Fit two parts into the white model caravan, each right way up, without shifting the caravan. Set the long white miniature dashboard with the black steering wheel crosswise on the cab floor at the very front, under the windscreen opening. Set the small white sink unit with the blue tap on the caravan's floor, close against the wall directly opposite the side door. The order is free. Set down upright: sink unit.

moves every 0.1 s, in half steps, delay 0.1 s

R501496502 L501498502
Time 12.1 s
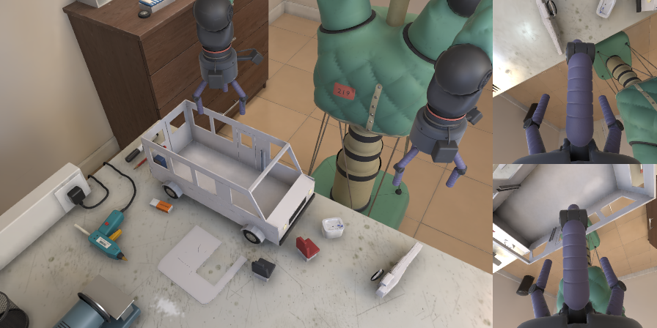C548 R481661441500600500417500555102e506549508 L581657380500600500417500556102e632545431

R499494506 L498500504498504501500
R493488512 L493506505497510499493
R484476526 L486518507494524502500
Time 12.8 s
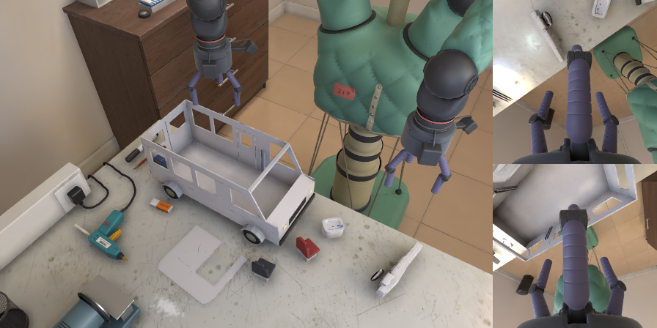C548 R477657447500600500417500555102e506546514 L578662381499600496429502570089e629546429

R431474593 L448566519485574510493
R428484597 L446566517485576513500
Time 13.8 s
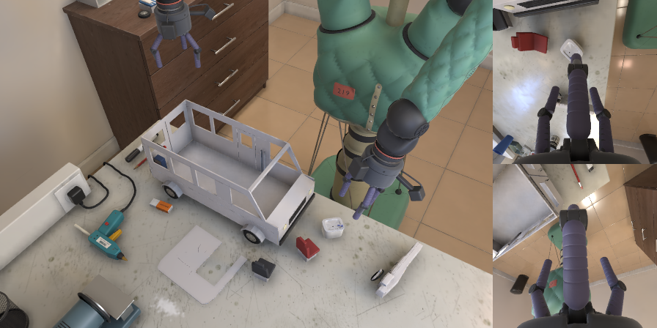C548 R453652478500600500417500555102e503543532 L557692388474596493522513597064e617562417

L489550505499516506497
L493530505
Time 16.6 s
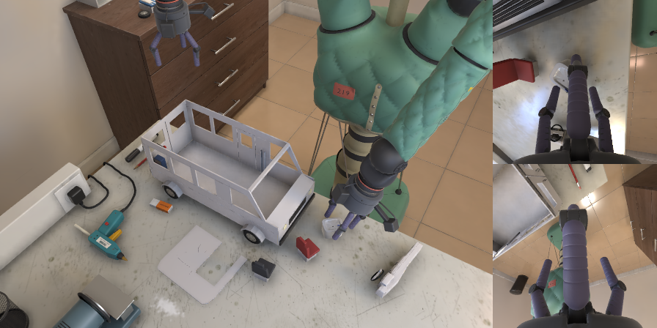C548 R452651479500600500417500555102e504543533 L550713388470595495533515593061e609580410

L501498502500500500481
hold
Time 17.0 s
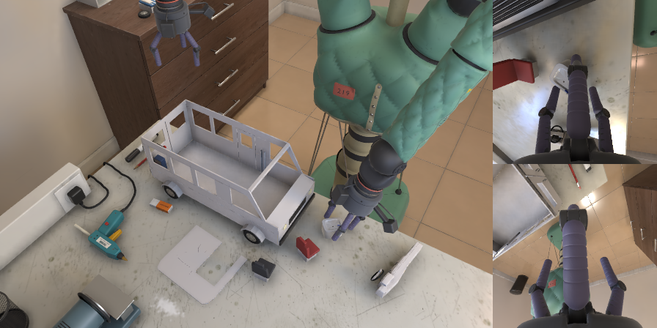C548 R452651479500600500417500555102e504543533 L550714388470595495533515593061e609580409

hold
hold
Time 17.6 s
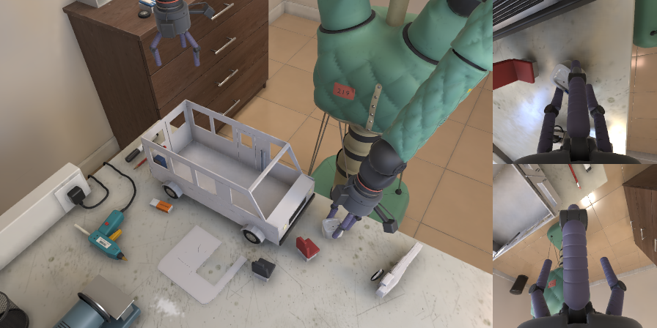C548 R452651479500600500417500555102e504543533 L550714388470595495533515593043e609580409

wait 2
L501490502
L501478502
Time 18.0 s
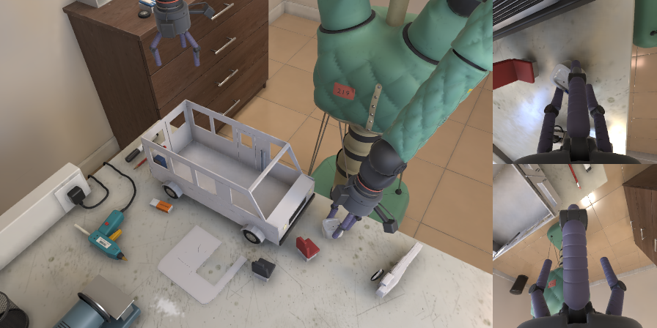C548 R452651479500600500417500555102e504543533 L550714388470595495533515593043e609580409

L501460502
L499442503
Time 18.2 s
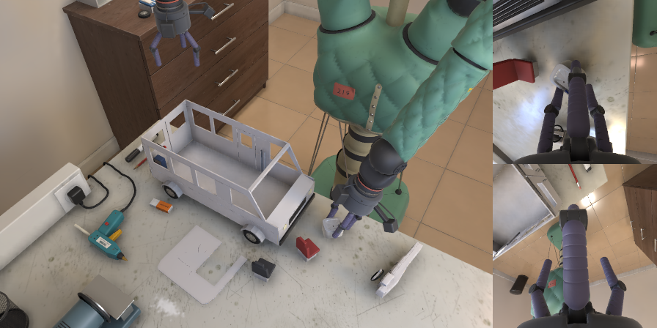C548 R452651479500600500417500555102e504543533 L550713388470595495533515593043e609579410

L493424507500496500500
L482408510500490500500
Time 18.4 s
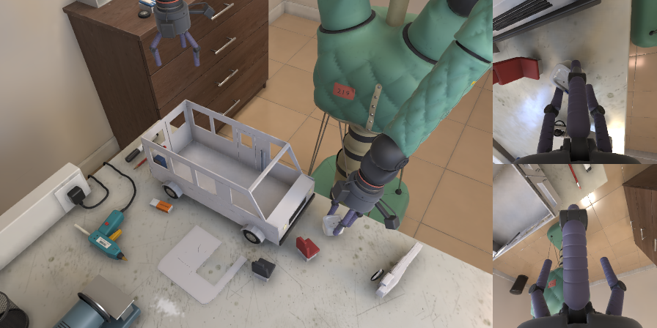C548 R452651479500600500417500555102e504543533 L550709388470595495533515593044e610576411

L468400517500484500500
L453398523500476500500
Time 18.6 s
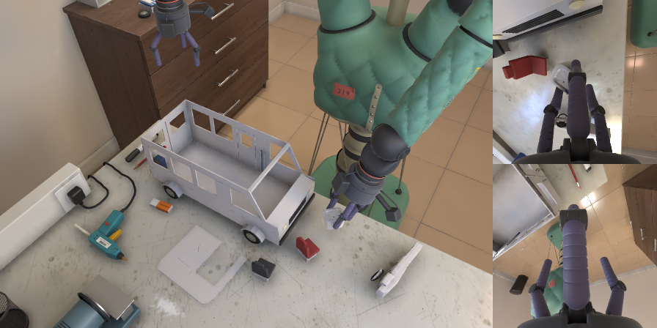C548 R452651479500600500417500555102e504543533 L549702388470595494531515594045e611570413

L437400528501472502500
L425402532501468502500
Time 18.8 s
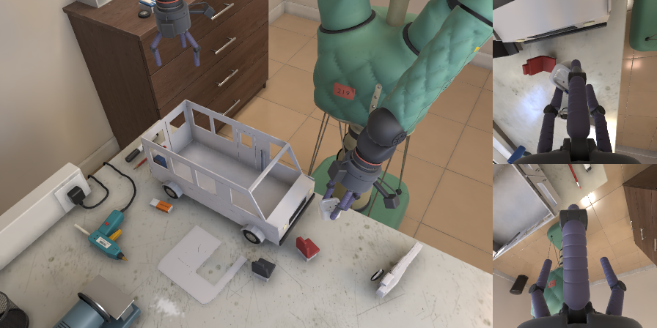C548 R452651479500600500417500555102e504543533 L545693390470595492526515595045e610564418

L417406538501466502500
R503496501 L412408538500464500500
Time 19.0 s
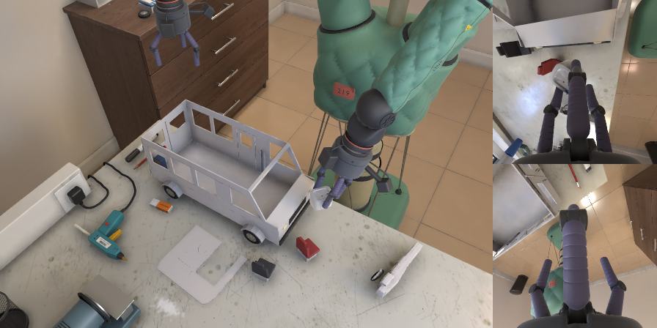C548 R452651479500600500417500555102e504543533 L539685392471595490517515597045e608560423

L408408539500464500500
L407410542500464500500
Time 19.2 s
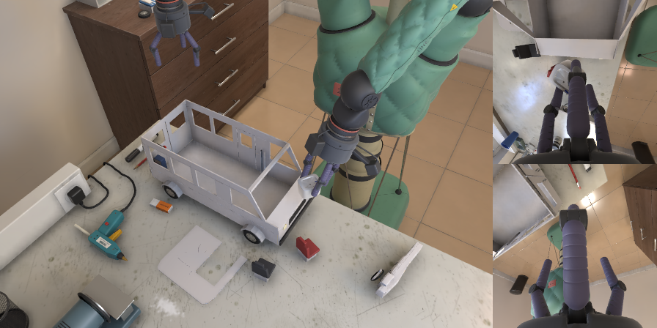C548 R452651479500600500417500555102e504543533 L532678395472595487507515599044e605556428

L403422542500464500490
L400436544501464502490
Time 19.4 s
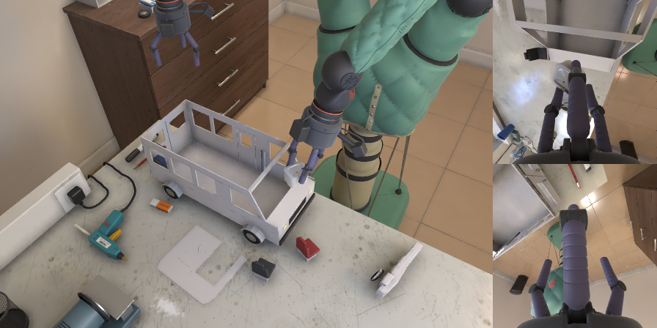C548 R452651479500600500417500555102e504543533 L524670398474595484496515599043e601554432

L392460547501464502500
L385478552501464502500
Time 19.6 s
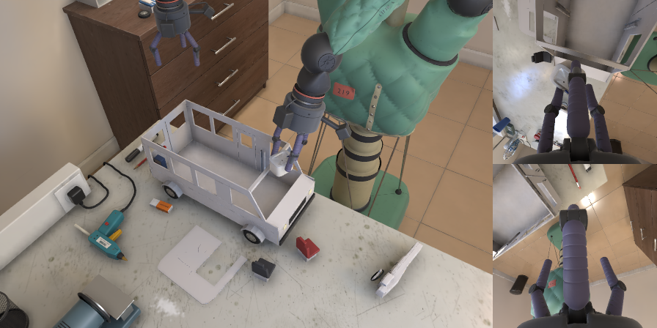C548 R452651479500600500417500555102e504543533 L515665402476595481486515598043e596553436

L381490552500464500500
L381496552498464501500
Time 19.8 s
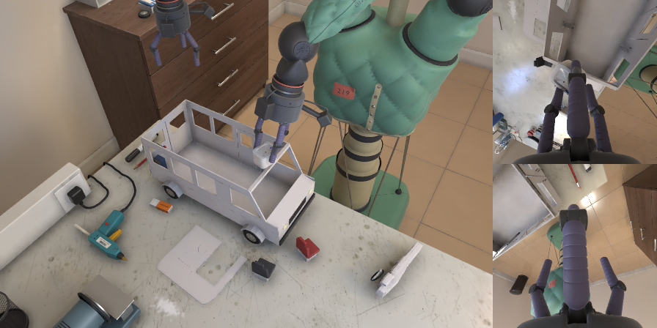C548 R452651479500600500417500555102e504543533 L506663406478595480476515596043e589555440

L389500550498468501500
L404504544499474503500
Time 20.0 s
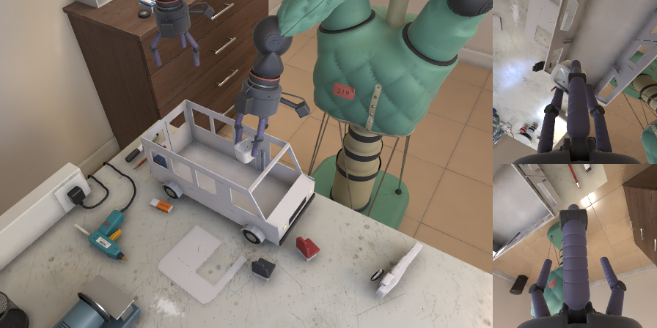C548 R452651479500600500417500555102e504543533 L496662410480595477466515593043e580559443

L428504532499484503500
L453502523499490503500
